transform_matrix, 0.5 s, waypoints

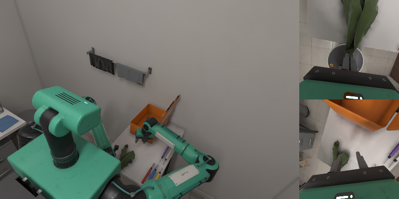R 536 -28 122, 2 28 -96, 60 -77 -21, 45. L 306 22 36, 16 0 -99, 2 -100 0, 2. Base. Camera -135 -372 1063, 72 34 -61, 49 -86 10
right matrix: 0.802 0.597 0.021 0.536 0.569 -0.774 0.278 -0.028 0.182 -0.211 -0.960 0.122; gripper: 0.045
left matrix: 0.987 0.015 0.161 0.306 0.015 -1.000 0.003 0.022 0.161 -0.001 -0.987 0.036; gripper: 0.002
base: 0.000 0.000 0.000

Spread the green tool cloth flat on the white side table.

right matrix: 0.922 0.388 0.004 0.538 0.384 -0.914 0.129 0.022 0.054 -0.118 -0.992 0.108
left gripper: 0.000
